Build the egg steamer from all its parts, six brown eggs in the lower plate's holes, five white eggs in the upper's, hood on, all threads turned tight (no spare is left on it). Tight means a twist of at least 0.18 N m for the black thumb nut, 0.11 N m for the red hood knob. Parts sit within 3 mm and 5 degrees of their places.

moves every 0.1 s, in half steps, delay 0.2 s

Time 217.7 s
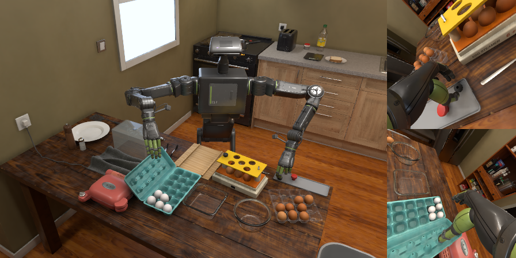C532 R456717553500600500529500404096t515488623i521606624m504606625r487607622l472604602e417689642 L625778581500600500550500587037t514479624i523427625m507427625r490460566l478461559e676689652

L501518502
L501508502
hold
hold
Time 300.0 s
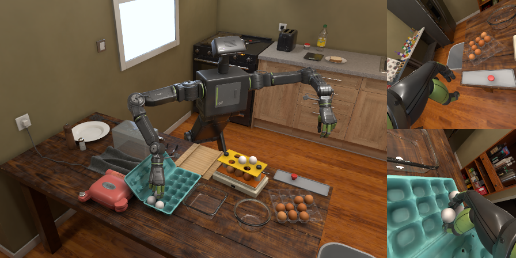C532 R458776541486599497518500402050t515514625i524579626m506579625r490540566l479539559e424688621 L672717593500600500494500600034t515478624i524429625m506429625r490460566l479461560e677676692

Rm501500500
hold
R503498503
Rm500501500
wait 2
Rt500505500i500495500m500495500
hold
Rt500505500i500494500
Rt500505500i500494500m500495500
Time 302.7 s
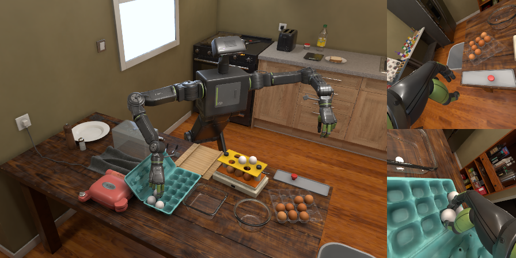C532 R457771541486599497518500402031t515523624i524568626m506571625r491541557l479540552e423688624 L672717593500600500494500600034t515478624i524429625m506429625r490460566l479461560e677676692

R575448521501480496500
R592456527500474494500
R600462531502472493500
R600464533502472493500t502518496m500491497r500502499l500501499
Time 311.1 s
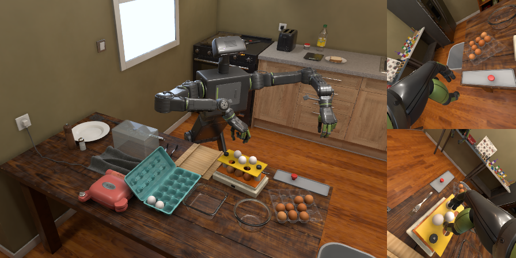C532 R563727591499600500595501468041t516519624i523575625m506575625r490540566l479539559e465670584 L672717593500600500494500600034t515478624i524429625m506429625r490460566l479461560e677676693

R500498513514508497500e500498500
R500498519522512497500e496496501
R502496523528516495500e499496503
R503494527534520495500e499496503
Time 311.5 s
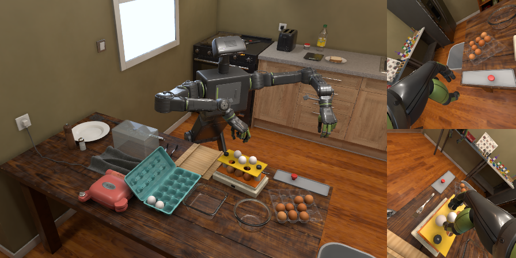C532 R563727594501599514592504461041t516519624i523575625m506575625r490540566l479539559e465669584 L672717593500600500494500600034t515478624i524429625m506429625r490460566l479461560e677676693

R506490530540524494500e499496503
R509486533547528494500e501498502
R511482532551532493500e497496503
R515474531555536494500e492494503
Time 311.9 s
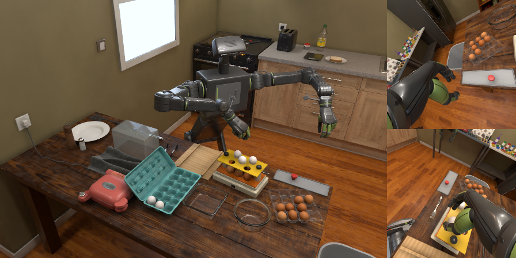C532 R565725601509592539585513449041t516519624i523575625m506575625r490540566l479539559e465668584 L672718593500600500494500600034t515478624i524429625m506429625r490460566l479461560e677676693

R518468528562540496500e496498501
R520460523568544495500e497496503
R524454513570548495500e493494505
R527450503575552495500e493494505
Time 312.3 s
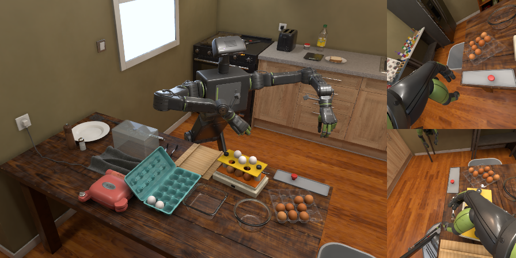C532 R571718608529565570569537437041t516519624i523575625m506575625r490540566l479539559e464667585 L672717593500600500494500600034t515478624i524429625m506429625r490460566l479461560e677676693

R529444492582556497500e495494504
R530442477586558498500e495494504
R527440463588560497500e491496505
R525442449590564498500e489496506
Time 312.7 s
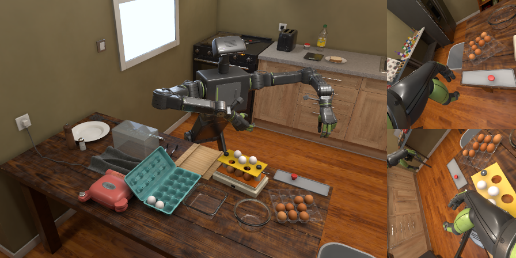C532 R579704606562518576544572447041t516519624i523575625m506575625r490540566l479539559e462665586 L672717593500600500494500600034t515478624i524429625m506429625r490460566l479461560e677676693

R521448433595564499500e493496505
R514456419599566498500e496492506
R506464407598566496500e494492506
R496474402600568495500e494492506
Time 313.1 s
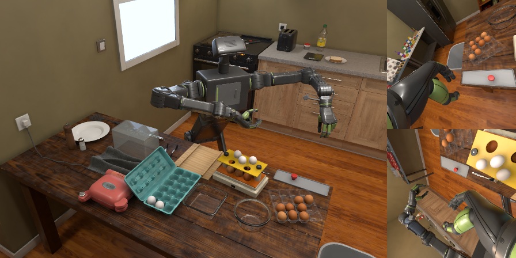C532 R585692590591476535529595490041t516519624i523575625m506575625r490540566l479539559e461664587 L672717593500600500494500600034t515478624i524429625m506429625r490460566l479461560e677676693

R486486399599566493500e493496505
R477498398600566491500e493498505
R467510399598566489500
R457520407593566489500
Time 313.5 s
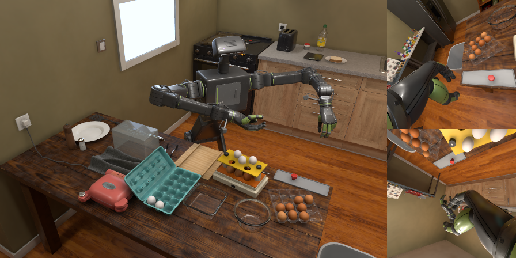C532 R583688565589472465542580542041t516519624i523575625m506575625r490540566l479539559e459662589 L672717593500600500494500600034t515478624i524429625m506429625r490460566l479461560e677676693

R452528417593566487500
R445538428590564486500e495500504
R444546441588562484500
R442550454584560486500
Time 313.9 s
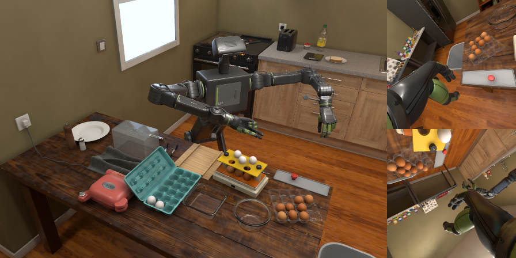C532 R572696544558508419574538556041t516519624i523575625m506575625r490540566l479539559e458661590 L672717593500600500494500600034t515478624i524429625m506429625r490460566l479461560e677676693

R440550468580560487500
R443548482576558488500
R447548493572556488500
R452544502568554489500
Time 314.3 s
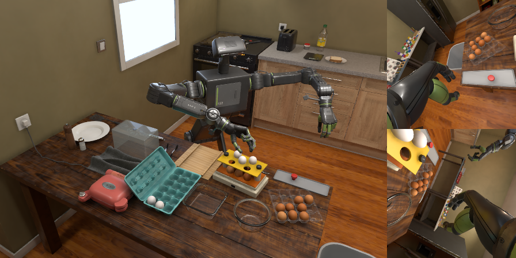C532 R559709536523555420596501529041t516519624i523575625m506575625r490540566l479539559e456660591 L672717593500600500494500600034t515478624i524429625m506429625r490460566l479461560e677676693

R457542511564550489500
R461536516560546490500
R467530520552542492500e499494503
R472522522549538494500e501490502
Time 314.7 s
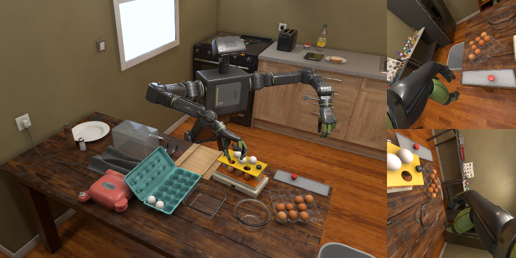C532 R548720539504587450599489488041t516519624i523575625m506575625r490540566l479539559e455661592 L672717593500600500494500600034t515478624i524429625m506429625r490460566l479461560e677676693

R476518523544534493500e501494502
R480516522539530495500e497496503
R484512520533526497500
R488506519527522497500
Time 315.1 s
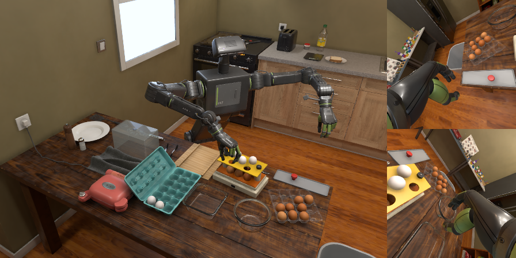C532 R543726545499598482591493459041t515519624i523575625m506575625r490540566l479539559e455660593 L672718593500600500494500600034t515478624i524429625m506429625r490460566l479461560e677676693

R491504516520516497500
R492502513514512497500
R494502508508508499500
hold
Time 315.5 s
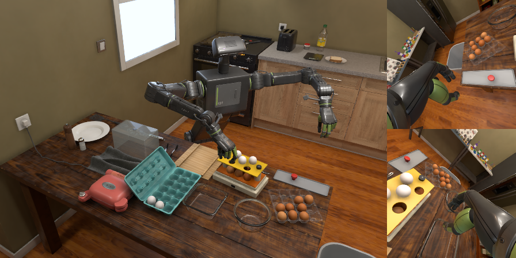C532 R541727548500600498585499447041t515519624i523575625m506575625r490540566l479539559e454660593 L672717593500600500494500600034t515478624i524429625m506429625r490460566l479461560e677676693

R499498503502500499500
hold
hold
R498496501t500499500i500501500m500502500
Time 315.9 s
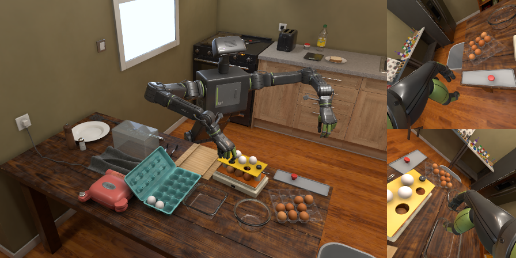C532 R541727549500600500584500446041t515519624i523575625m506575625r490540566l479539559e454660593 L672717593500600500494500600034t515478624i524429625m506429625r490460566l479461560e677676693

R498486501t500496500i500504500m500505500
R496476501500502500500e494506502
R482482498499514503500e485512505
R468496492497526503500e479518507
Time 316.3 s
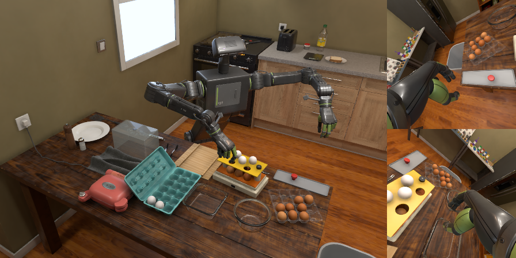C532 R541725549500600500584500445047t515516624i523578625m506579625r490540566l479539559e453661593 L672717593500600500494500600034t515478624i524429625m506429625r490460566l479461560e677676693

R460508488497532503500e477522508
R455518486497536503500e479524507
R455522486497538503500
R457522487497536503500
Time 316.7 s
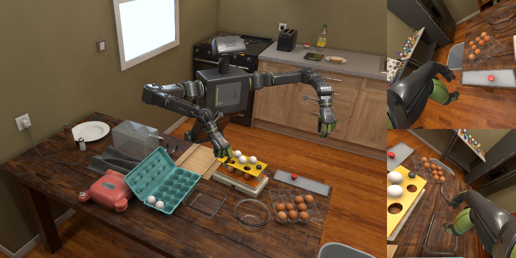C532 R533726546498600499569501428049t515515624i523579625m506580625r490540566l479539559e448665595 L672717593500600500494500600034t515478624i524429625m506429625r490460566l479461560e677676693

R457522487497536503500
R456520488497538503500
R456520488497538503500
R457520487498536505500e495522498
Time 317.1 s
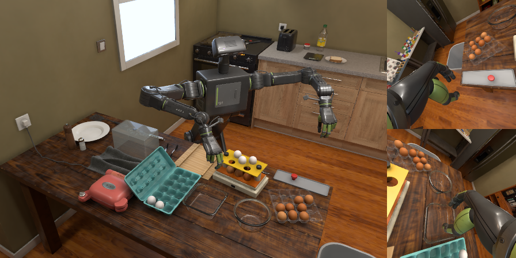C532 R524731543495600498546500411049t515515624i523579625m506580625r490540566l479539559e446668596 L672717593500600500494500600034t515478624i524429625m506429625r490460566l479461560e677676693

R457522485498536505500e497520497
R457522485497536503500
R457520487497536503500
R457520487498536505500
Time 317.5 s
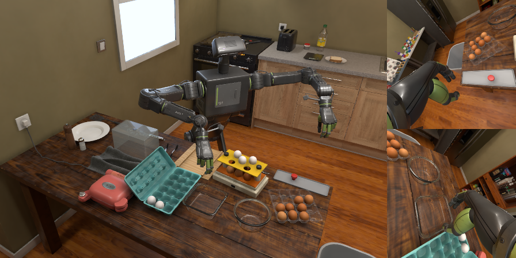C532 R514736540492600497520499402049t515515624i523579625m506580625r490540566l479539559e445671596 L672717593500600500494500600034t515478624i524429625m506429625r490460566l479461560e677676693

R457522487498538505500
R457522487497536503500
R456522488497536503500
R455520486497538503500
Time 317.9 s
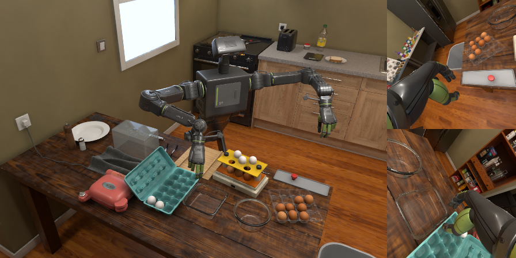C532 R505741536488599498493498400049t515515624i523579625m506580625r490540566l479539559e446673595 L672717593500600500494500600034t515478624i524429625m506429625r490460566l479461560e677676693

R457520485496536506500e516504486
R457520487498536505500e518504485
R457522487497536503500e514514487
R457522487497536503500e513522487
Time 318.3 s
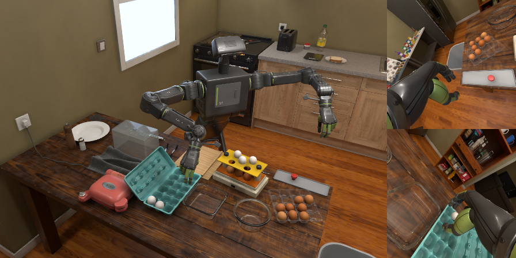C532 R495746533485599500466495406049t515515624i523579625m506580625r490540566l479539559e448674593 L672717593500600500494500600034t515478624i524429625m506429625r490460566l479461560e677676693

R457520487497536503500e514522487
R457520485497536503500e513514489
R457520485497536503500
R456522488498538505500
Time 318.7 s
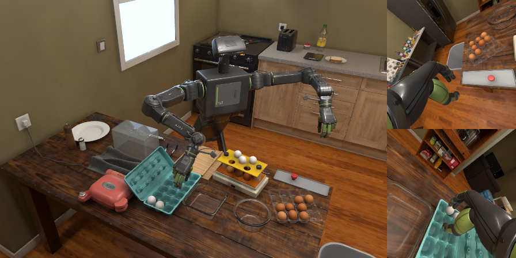C532 R486751530483599502442492419049t515515624i523579625m506580625r490540566l479539559e450678591 L672717593500600500494500600034t515478624i524429625m506429625r490460566l479461560e677676693

R457520487498538505500
R457522487497536503500
R457522485497536503500
R457520485497536503500
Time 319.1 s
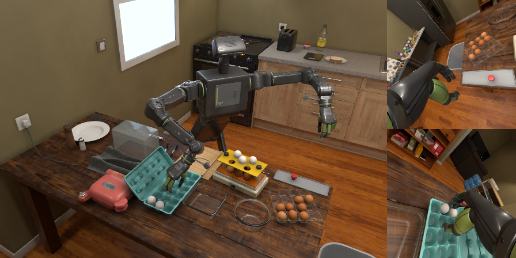C532 R477756527481598505422488438049t515515624i523579625m506580625r490540566l479539559e454682588 L672717593500600500494500600034t515478624i524429625m506429625r490460566l479461560e677676693

R457520485497536503500
R457520487497536503500
R457520487498536505500e531516485
R460520488497534503500e534520482
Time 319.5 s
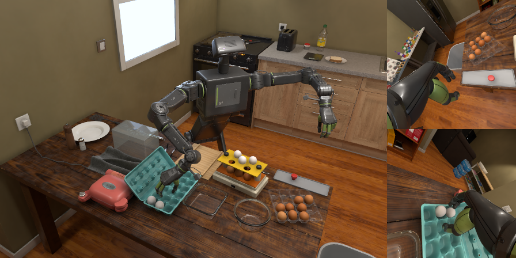C532 R467761523481598509409485462049t515515624i523579625m506580625r490540566l479539559e458686585 L672717593500600500494500600034t515478624i524429625m506429625r490460566l479461560e677676693

R470518491497524503500e527518486
R482516496499514503500
R494508500498506501500
hold
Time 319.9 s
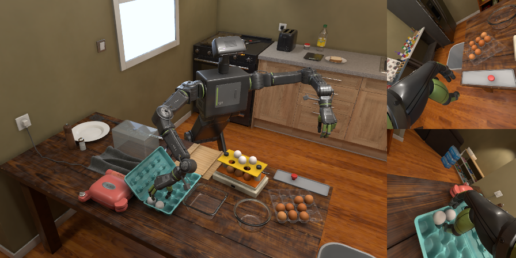C532 R461766521480597511403483481049t515515624i523579625m506580625r490540566l479539559e464689583 L672717593500600500494500600034t515478624i524429625m506429625r490460566l479461560e677676693

hold
hold
hold
hold
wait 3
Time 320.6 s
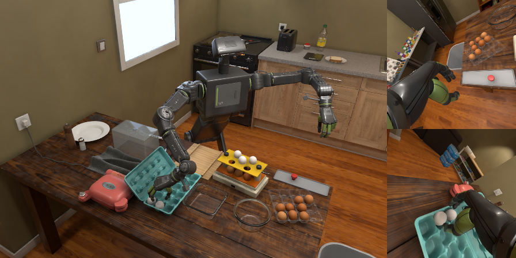C532 R461766521480598510403483481049t515515624i523579625m506580625r490540566l479539559e464689583 L672717593500600500494500600034t515478624i524429625m506429625r490460566l479461560e677676693

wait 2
R501508502
R500518500
R500528500
R500534500
R499532503
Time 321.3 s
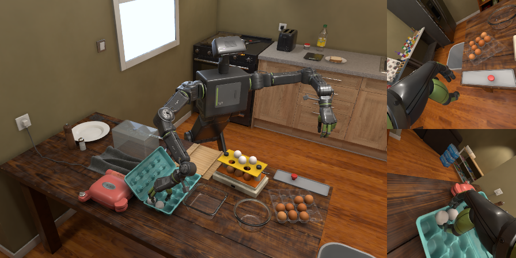C532 R461771521481598511403483481049t515515624i523579625m506580625r490540566l479539559e465692582 L672717593500600500494500600034t515478624i524429625m506429625r490460566l479461560e677676693

R499522503500500500500
R501510502
R501502502
hold
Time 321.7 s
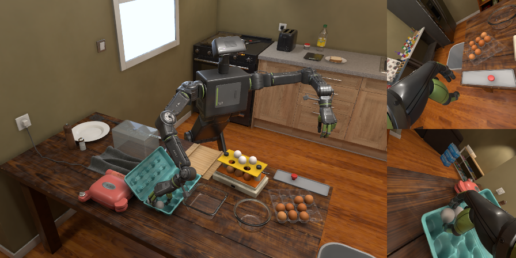C532 R461775521480597511403483481049t515515624i523579625m506580625r490540566l479539559e467695582 L672717593500600500494500600034t515478624i524429625m506429625r490460566l479461560e677676693

hold
Rt500506500i500495500m500495500
hold
Ri500495500m500495500
Rt500504500i500495500m500495500
Rt500504500i500495500m500495500
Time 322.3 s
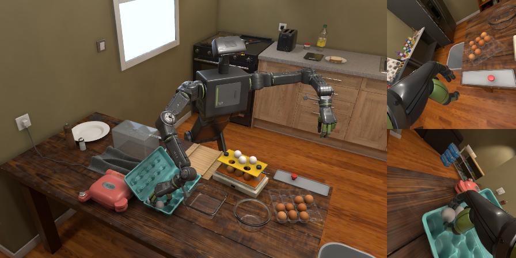C532 R461775521480597511403483481040t515520624i523574625m506575625r490540566l479539559e467695582 L672717593500600500494500600034t515478624i524429625m506429625r490460566l479461560e677676693

Ri500495500m500495500
Rt499500500i500499500m500499500
Rt500507499i500497499m500497499r500500499l500500499
Rt501514497i499494498m500495498r500500497l500500497
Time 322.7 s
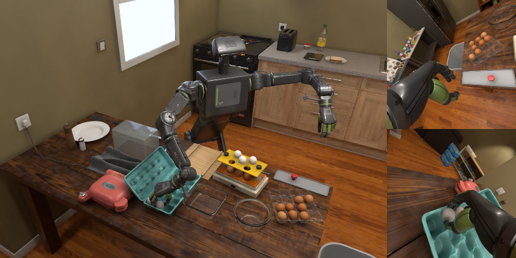C532 R461775521480597511403483481035t515521625i524571626m506571626r490540566l479539559e467695582 L672717593500600500494500600034t515478624i524429625m506429625r490460566l479461560e677676693

Rt501518496i499492498m500493497l501500497
Rt501516496m500493497r500500497
Rt501517496i499491498m500491497r500500497l501501498
Rl500500498
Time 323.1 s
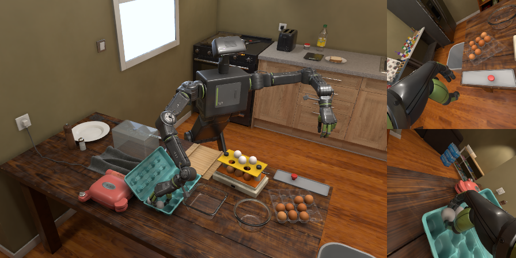C532 R461775521480597511403483481033t515524624i524571625m506571625r490540563l479540557e467695582 L672717593500600500494500600034t515478624i524429625m506429625r490460566l479461560e677676693

Rr500500497l500500498
Rr500500497l500500498
R499496503
R498488505m499492498r500501498l500501498
R498474505
R498456505
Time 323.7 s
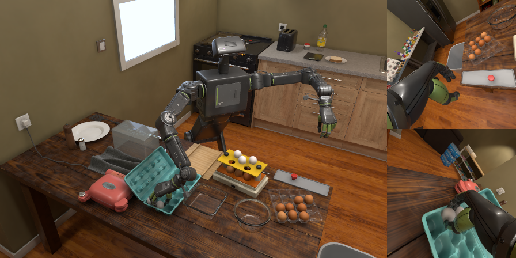C532 R461775521480597511403483481032t515524624i524570625m507571625r491540558l479540553e467695582 L672717593500600500494500600034t515478624i524429625m506429625r490460566l479461560e677676693

R503442508500498500500r499501499l500501499
R526438521499490498500e475458508
R554444534497480499500
R576454548497470497500r500501499l500500499
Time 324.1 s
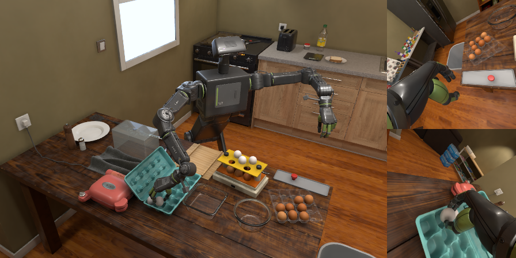C532 R462765522480598510404483480032t515524624i523570625m506571625r490541557l478541552e461688584 L672717593500600500494500600034t515478624i524429625m506429625r490460566l479461560e677676693

R585464557497466497500
R589466560496464495500e488474508
R590466558496464495500
R590468558497466497500
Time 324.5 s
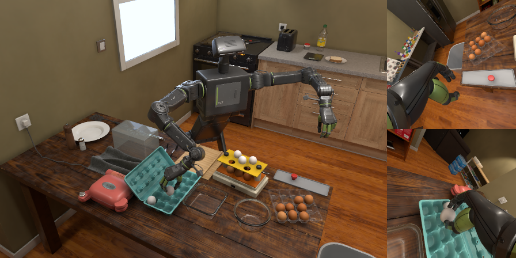C532 R478756532481598503410484459032t515524624i523570625m506571625r490542556l478542551e457681586 L672717593500600500494500600034t515478624i524429625m506429625r490460566l479461560e677676693

R590466558497466497500
R590468558496464495500
R590468558496464495500e523480488
R588468558498464494500e537478485
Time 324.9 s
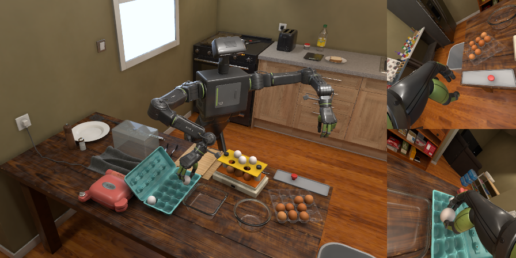C532 R498750544484599495424484437032t515524624i523570625m506571625r490542556l478542551e459679585 L672717593500600500494500600034t515478624i524429625m506429625r490460566l479461560e677676693

R590468558498464494500e541480484
R588470558497464497500e545484482
R586468559497464497500e555480483
R586468559496464495500
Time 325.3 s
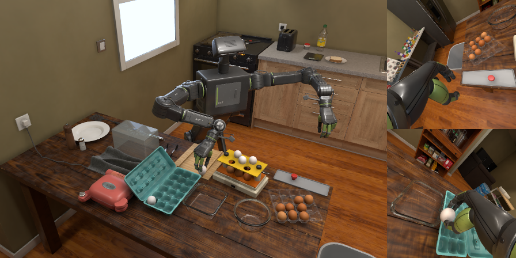C532 R518743556490599489443485419032t515524624i523570625m506571625r490542556l478542551e467674582 L672718593500600500494500600034t515478624i524429625m506429625r490460566l479461560e677676693

R588466558496464495500e568468487
R587468557496466495500e573454492
R585474555496466495500e575464495
R572498549497470497500e565494492
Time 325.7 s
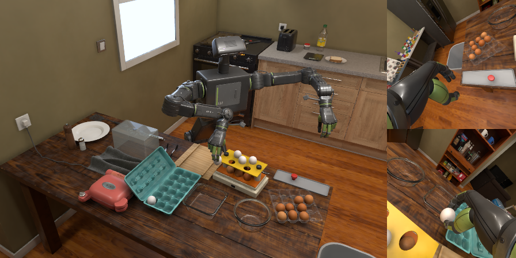C532 R538736569496598483466483407032t515524624i523570625m506571625r490542556l478542551e482667579 L672717593500600500494500600034t515478624i524429625m506429625r490460566l479461560e677676693

R555524538499476496500e554514492
R528536520499486498500
R508530506499496498500
R498516501
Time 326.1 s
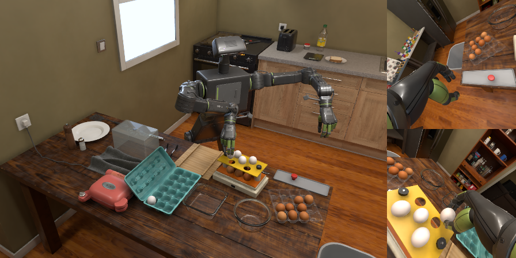C532 R553738578502598481485481403032t515524624i523570625m506571625r490542556l478542551e494668578 L672718593500600500494500600034t515478624i524429625m506429625r490460566l479461560e677676693

hold
hold
hold
R498506501502496499500
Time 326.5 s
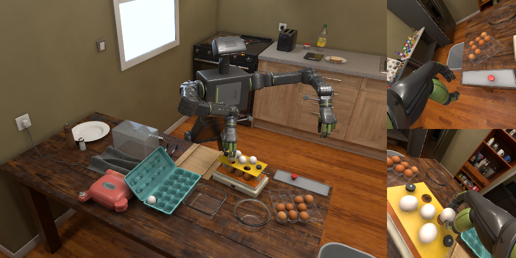C532 R553741578502598481486481403032t515524624i523570625m506571625r490542556l478542551e495670578 L672717593500600500494500600034t515478624i524429625m506429625r490460566l479461560e677676693

R496516501504494499500
R496524501504496499500
R496526499502498499500
R498522501
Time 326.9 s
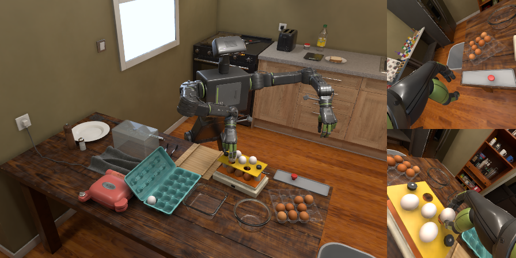C532 R553744578503598483488483402032t515524624i523570625m506571625r490542556l478542551e494672577 L672717593500600500494500600034t515478624i524429625m506429625r490460566l479461560e677676693

R498512501500498500500
hold
R497502503
hold
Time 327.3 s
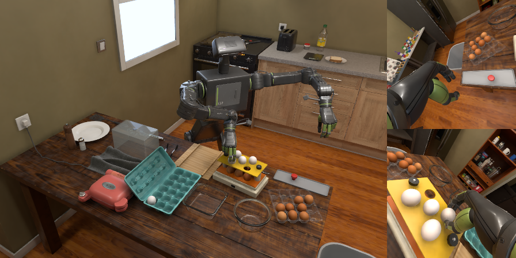C532 R553748578503599483489484402032t515524624i523570625m506571625r490542556l478542551e494674577 L672717593500600500494500600034t515478624i524429625m506429625r490460566l479461560e677676693

hold
Rt502514497i499492499m501493498r500501499
Rt502511498i499494499m501495499
Rt502508498i499495499m501496499
Rt501507498i499496499
Rt501505499m500497499r500500501l501500501
Ri500497500r500499502l501500502
Rt501504500m500498500r500499503l501499502
Rr500499503l500499502
